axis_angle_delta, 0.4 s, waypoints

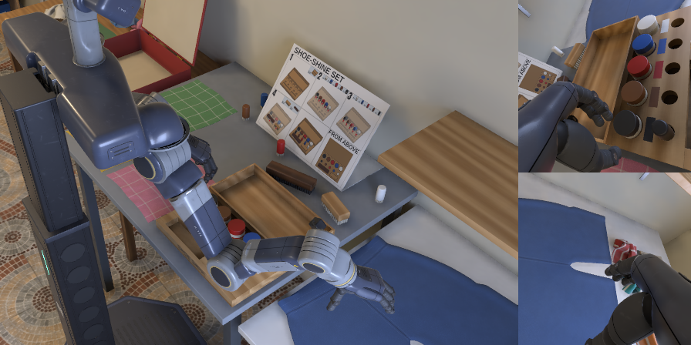R 312 -636 213, 0 0 -100, 91 -41 0, 96, tips 15 -12 123, 21 106 124, 4 106 125, -13 107 122, -28 104 102. L 268 -30 127, 0 0 -100, -70 72 0, 34, tips 15 -22 124, 23 -71 125, 6 -71 125, -10 -40 66, -22 -39 59. Base. Camera -339 -1125 1290, 44 59 -67, 82 -57 4

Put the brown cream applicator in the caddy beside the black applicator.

right position: 0.0 0.0 0.0
left position: 12.1 9.6 0.0; rotation: 0.02 0.00 1.00 15.9; gripper: 3.4; thumb: 0.0 0.0 0.0; index: 0.0 0.0 0.0; middle: 0.0 0.0 0.0; ring: 0.0 0.0 0.0; little: 0.0 0.0 -0.1
base: 0.0 0.0 0.0
